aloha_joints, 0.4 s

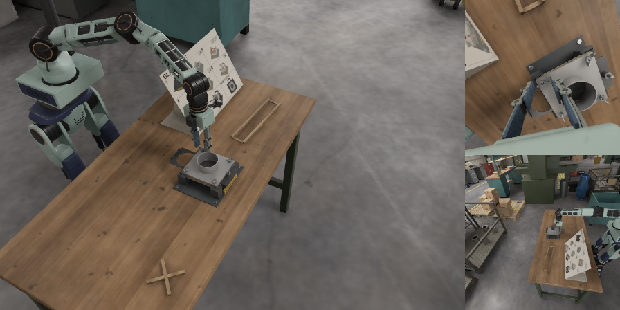R joints -24 73 -57 56 -124 -75 -99, 690 15 97, 0 1 -100, 97 -23 0, 43. Torso joints 436. Base. Camera 1295 -865 1140, -33 61 -72, 89 47 -1
[-0.415, 1.269, -0.996, 0.970, -2.157, -1.309, -1.723, 0.31, 0.436, 0.000, 0.000, 0.000]

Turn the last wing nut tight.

[-0.387, 1.226, -0.884, 0.974, -2.274, -1.259, -2.553, 0.02, 0.436, 0.000, 0.000, 0.000]
